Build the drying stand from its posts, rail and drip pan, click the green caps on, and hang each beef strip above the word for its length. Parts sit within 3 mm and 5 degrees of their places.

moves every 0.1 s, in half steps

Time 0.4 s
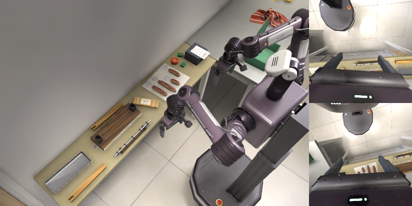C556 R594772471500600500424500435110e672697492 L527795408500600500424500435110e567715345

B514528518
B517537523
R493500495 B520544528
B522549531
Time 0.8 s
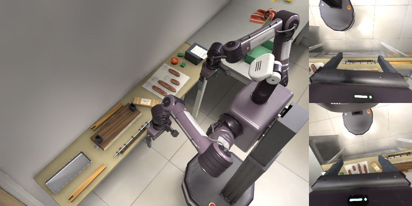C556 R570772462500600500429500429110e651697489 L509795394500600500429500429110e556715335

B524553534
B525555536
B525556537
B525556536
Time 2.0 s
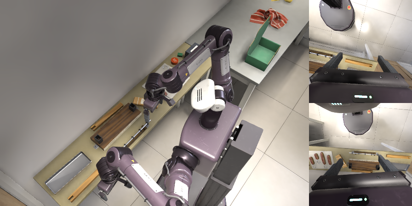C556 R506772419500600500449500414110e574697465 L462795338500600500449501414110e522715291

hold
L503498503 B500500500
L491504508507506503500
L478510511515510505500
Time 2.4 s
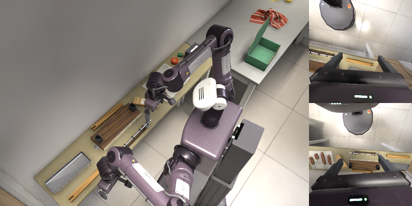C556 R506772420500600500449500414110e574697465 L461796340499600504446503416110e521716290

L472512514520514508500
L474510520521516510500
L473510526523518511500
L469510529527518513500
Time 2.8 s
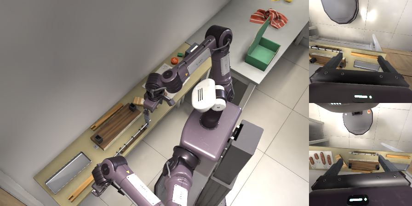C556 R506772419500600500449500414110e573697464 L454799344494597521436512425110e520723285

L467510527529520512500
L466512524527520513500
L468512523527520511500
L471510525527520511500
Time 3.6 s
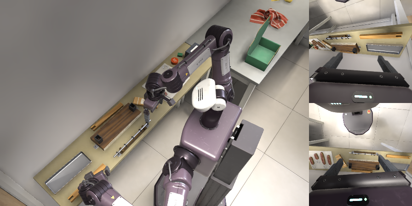C556 R506772419500600500449500414110e573697465 L440804355492578563414525457110e516739277

L472508522527520513500
L474508524527520513500
L474508524527520513500
L474506522527518511500
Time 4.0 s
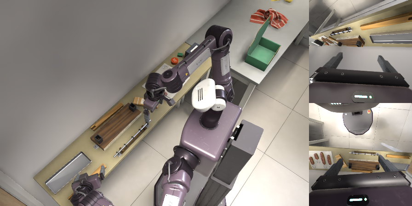C556 R506772419500600500449500414110e573697465 L433806360496562578406524476110e510746276

L474506522527518511500
L474506522529520512500
L474506520529520512500
L474506520527520511500
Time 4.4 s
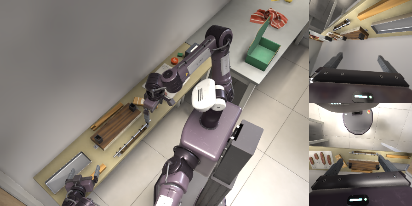C556 R506772419500600500449500414110e573697465 L426807364505544590402519496110e502754277

L474506522527520511500
L472508522527518513500
L470510521525520513500
L474510520523520513500
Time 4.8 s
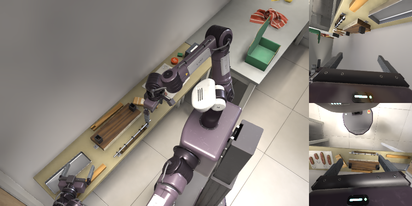C556 R506772419500600500449500414110e573697465 L419810369517526595402509515110e490765282

L484504514516512507500
L497498507
hold
hold
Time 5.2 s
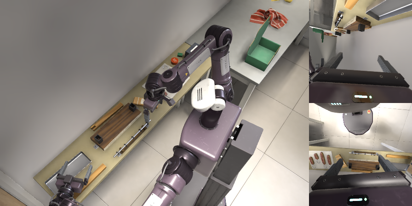C556 R506772419500600500449500414110e574697465 L418810370519522596402507518110e485771285

hold
hold
L506498501
hold
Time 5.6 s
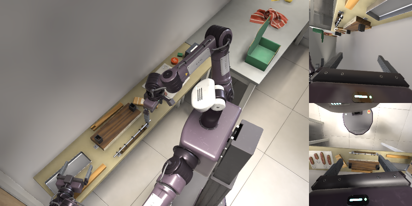C556 R505772419500600500449500414110e573697465 L418810370519522596402507518110e485771285

hold
hold
hold
L493510508500504508500
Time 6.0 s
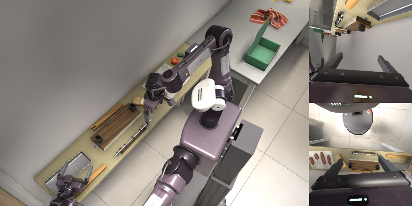C556 R506772419500600500449500414110e574697465 L418811370519522596402506518110e486770285

L483518514499510515500
L479518519497514515500
L481516518489512517500
L483520514477508519500
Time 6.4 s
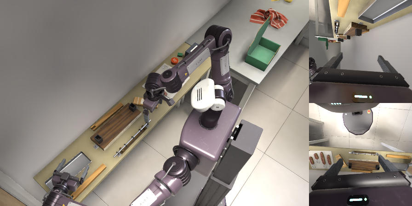C556 R505772419500600500449500414110e573697465 L412815373524530592404496527110e475773295

L486524509472506520500
L485524507470506521500
L483524508469506519500
L484524510469506519500
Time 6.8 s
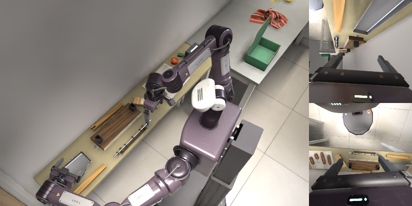C556 R506772419500600500449500414110e574697465 L408821375522553582406488533110e469769302

L483526508469508519500
L485526505469508517500
L483524506469508517500e480472539
L483524506469508517500
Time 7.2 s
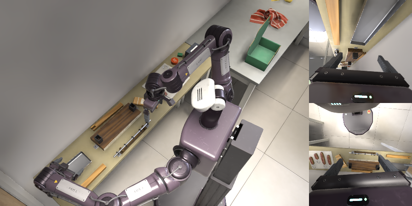C556 R506772419500600500449500414110e574697465 L404827376519574565411485542110e464764309

L483522506467508517500
L485524505466508515500
L484524503468510515500e481476547
L486522503468510515500e485474544
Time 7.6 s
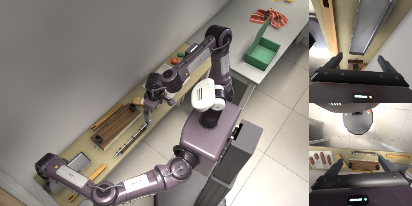C556 R506772419500600500449500414110e574697465 L399833377513589544416486552110e461759318

L486520501468510515500
L488520501468512513500
L490518500468512513500
L490518500468510513500
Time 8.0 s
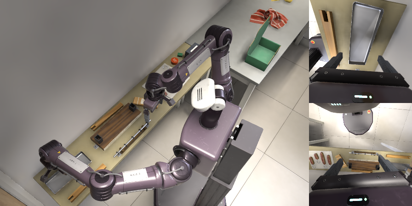C556 R506772419500600500449500414110e574697464 L396838377506598520422492562110e458756328

L491518498470510511500
L493520497471510510500
L496526499479508509500
L498534500489504504500
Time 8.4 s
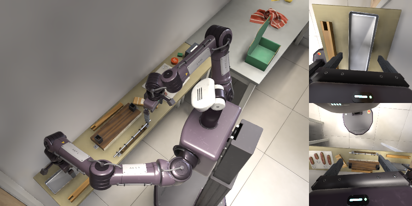C556 R506772419500600500449500414110e574697464 L394843376500600502426499568110e456756337

L500526500495502503500
L502510500
hold
L504498501500500500500
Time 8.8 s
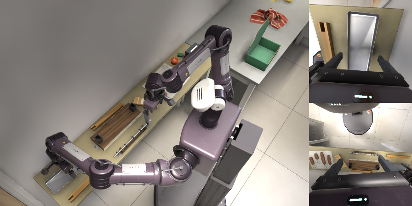C556 R506772419500600500449500414110e574697464 L394846376500600501427499568110e456757339

hold
L504498499
L504498499
L503508497
L503520495498500500500
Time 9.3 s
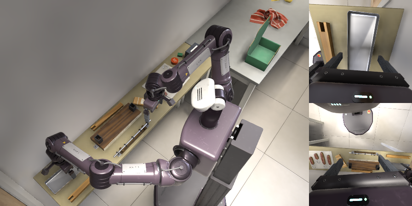C556 R506772419500600500449500414110e574697464 L394847376500600500427500568110e456758339

L503528495
L504528499500500500494
L504528501
L504526501
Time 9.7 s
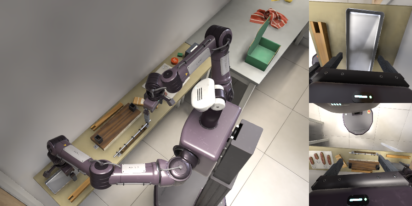C556 R506772419500600500449500414110e574697464 L394854376500600500427500568109e456761340

L504516501
L502504500500500500494
hold
L504498501500500500494
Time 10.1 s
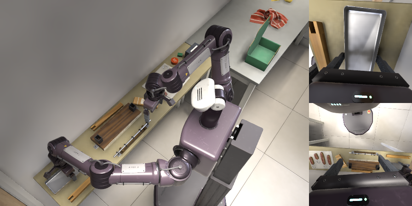C556 R506772419500600500449500414110e574697464 L393856376500600500427500568098e455763341

hold
L504498499500500500494
L504496499
L504496499500500500494
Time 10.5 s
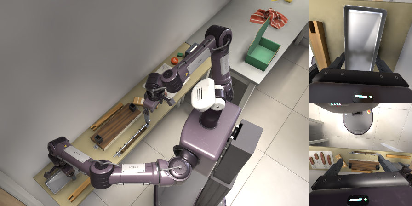C556 R506772419500600500449500414110e574697464 L394856376500600500427500568090e455763341

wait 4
L504494501
hold
hold
hold
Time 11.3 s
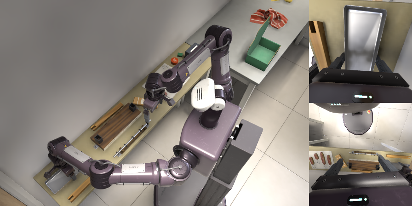C556 R506772419500600500449500414110e574697464 L394856376500600500427500568090e455762341

L504472501
L508448507
L523432524
L542428544e505462497
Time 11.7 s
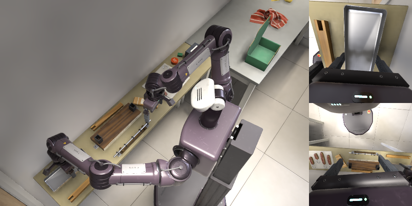C556 R506772419500600500449500414110e574697464 L396847378500600500427500568090e456758339

L554430560e507456505
L560438569500498500500e507456515
L565452574e505464525
L566466580500498500500e507468531
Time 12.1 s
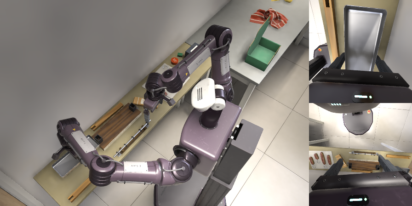C556 R506772419500600500449500414110e574697464 L408834393500600500426500567090e458748340

L569478583e504478540
L569488585500498500500e504486548
L568494588e506486556
L568498588e507490560
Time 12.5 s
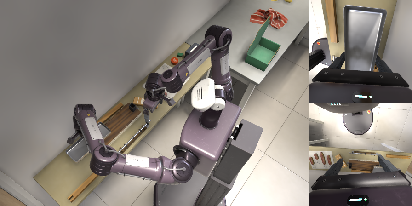C556 R506772419500600500449500414110e573697464 L422832411500600500425500566090e459744349

L569500585502498500500e507496562
L571502585
L571500583
L571500583500498500500e522494573
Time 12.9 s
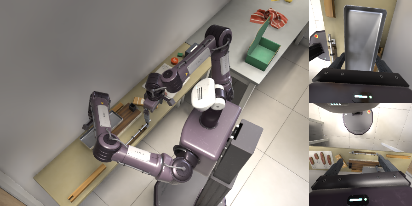C556 R506772419500600500449500414110e573697464 L437832430500600500424500565090e461743362

L572498581e526490574
L569498573e524500566
L552508554e517512550
L531516532e512514536
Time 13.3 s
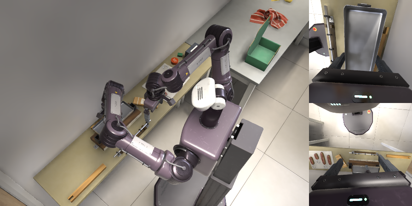C556 R506772420500600500449500414110e573697464 L451833446500600500424500565090e466743376

L515512513
hold
hold
hold
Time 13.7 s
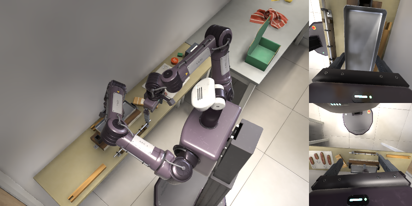C556 R506772419500600500449500414110e573697464 L453835448500600500424500565090e466744377

L502498500
L502498500
hold
hold
L502498498
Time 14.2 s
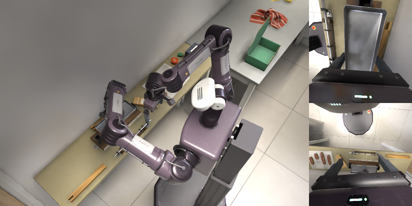C556 R506772419500600500449500414110e573697464 L453835448500600500424500565090e466744377

L499498496
hold
L502498498
hold
hold
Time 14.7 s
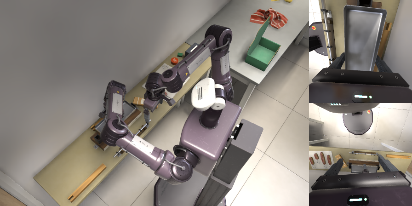C556 R506772419500600500449500414110e573697464 L452836447500600500424500565090e466744377

L503508495500498500500
L503522493
L501534496
L502538498
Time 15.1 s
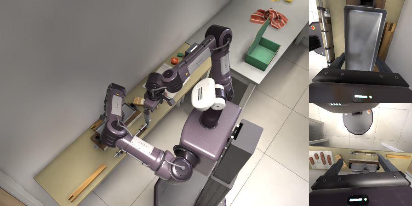C556 R506772419500600500449500414110e573697464 L452842447500600500423500564090e465747377

L502536498
L502530498
L502522500
L502518500500500500516
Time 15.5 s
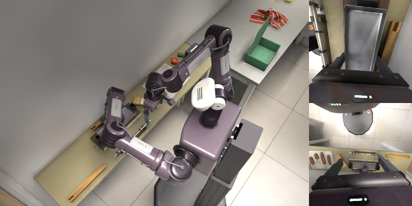C556 R506772419500600500449500414110e573697464 L452848447500600500423500564090e465751378

hold
hold
hold
hold
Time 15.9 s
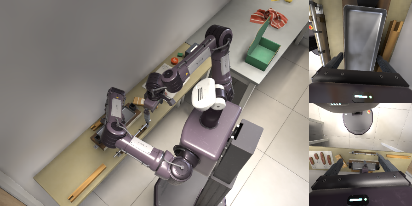C556 R506772419500600500449500414110e573697464 L452849447500600500423500564106e465752378

L502500498
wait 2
R491510504500508502460 L502476498
R475524509501518504460 L501452494502500500494
R462536514499526504460 L492444473507500494500
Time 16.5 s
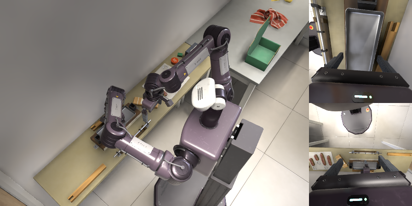C556 R503774421499600500443500418110e571697465 L452844446500600501423500564106e464749377

R452544516499532506500 L482450446512500489500
R446548518500534508500 L473466422517500484500e470488388
R446548518500536508460 L470480406519500484500e475498374
R445548520500536508460 L470488400517500484494e485506374
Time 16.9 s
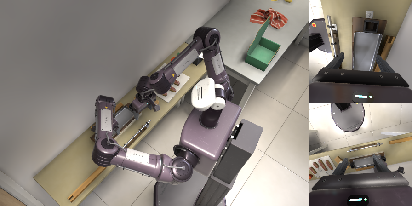C556 R491785425494600500424496435072e561701467 L447836431510599512423500564100e459746353

R448548523500536508460 L471492402516500486500e496512384
R448548525498536509500 L471496402514500489494e506514392
R448548523496534509500 L471498402512500489500e513514405
R446548526496534509500 L471500402512500489494e517516417
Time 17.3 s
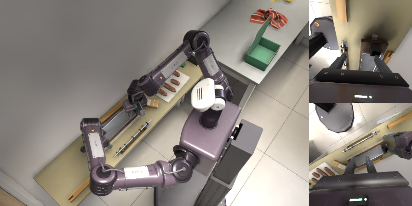C556 R479796430489599501410491458032e551707469 L439835409519595523423500564088e460748328

R446548524498536509500 L471502402512500489500e519516428
R448548523498536509500 L469504402512500489494
R448548523496534509500 L467506403512500489500
R448548525494534509500 L465510405514500489494
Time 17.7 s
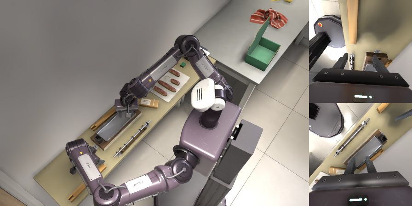C556 R466807435484599502403484484032e542715470 L432837387527591533423500564076e465752312

R446548526494536509500 L464512407514502487500
R446548524495536507500 L463518412514502487494
R448546523493534508500 L465522422512500489500
R450546523494534509500 L476530446509500494494
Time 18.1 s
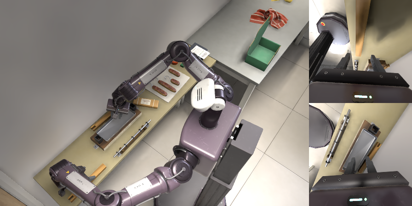C556 R454818440479598503403479512032e533724471 L423841368535583542423500564064e466756309

R450548523494536509500 L490534471503500497500
R449548521494534509500 L500522490502500500494
R451546521492534510500 L502506500500500500500
R451546521492534510500 L504498501498500500494
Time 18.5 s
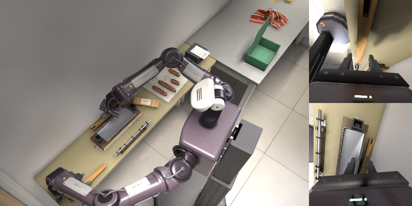C556 R442829445474596504411474538032e526735470 L421846364537582544423500564052e464758310

R451548521492534510500
R453548518492532510500 L504498501500500500500
R457546517493528508500
R469546517495520505500
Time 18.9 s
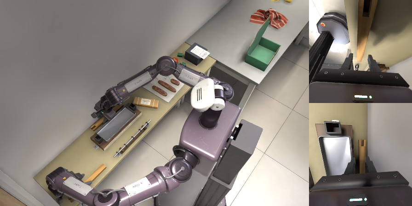C556 R431840449469595505425472560032e520747467 L422846364537582544423500564046e464758310

R482540512497512505500
R493524506e491536496
Re496522499 L504496499
hold
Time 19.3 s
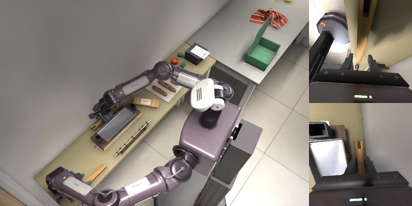C556 R428846451468594506429472564032e518753467 L421846364537582544424500564046e465758310

R504498501
hold
hold
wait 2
R506498501 L505498503
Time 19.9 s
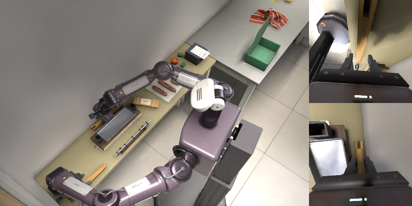C556 R428846451468595506429472564032e518753467 L421846364537582544424500564046e464758310

R508496500
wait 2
L504498501
hold
R503504503
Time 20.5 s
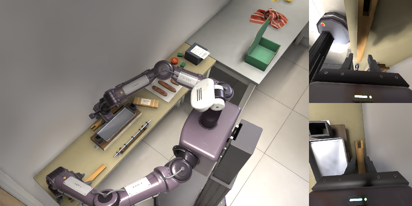C556 R428846451468595506429472564032e519753467 L422846364537582544424500564046e465758310

R501518506
R500528508
R498530509
R495526507e492534490
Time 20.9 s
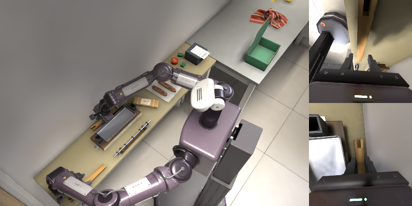C556 R427851452468595506429472564032e518757467 L422846364537582544424500564046e465758310

R497526505e493542495
R499522506e494532493
hold
hold
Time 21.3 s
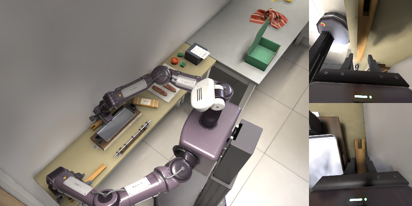C556 R426856453468595506429472564032e517762467 L422846364537582544424500564046e465758310

hold
R502500502500500500490
R502500502500500500490
R504500501500500502490
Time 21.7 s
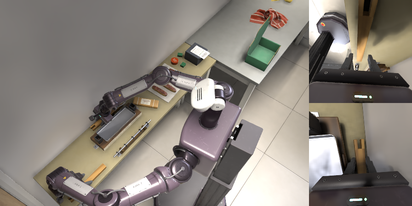C556 R426855453468595506429472564031e517762466 L422846364537582544424500564046e465758310

hold
R504504501500500500490
R504504501500500498490
R504504501500500500490
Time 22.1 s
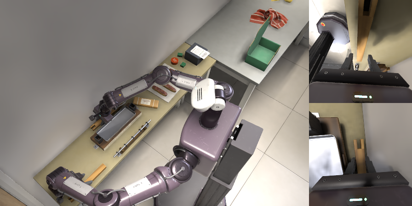C556 R426855453468594506429472564029e517762466 L422846364537582544424500564046e464758310

hold
hold
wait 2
R509482496
R515456495498500502500
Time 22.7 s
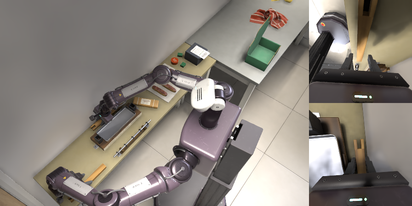C556 R427854453467594506429472564028e518760467 L422846364537582544424500564046e464758310

R521430502492500510500
R526414509483500516500
R530406514478500521500
R532406516475500526500
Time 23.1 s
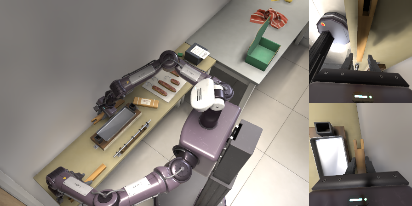C556 R431837454457590496432471568028e528750484 L422846364537582544424500564046e465758310

R532412518473500526500
R534420517472500524500 L502498500
R536428515472498524500
R538432514472498524500
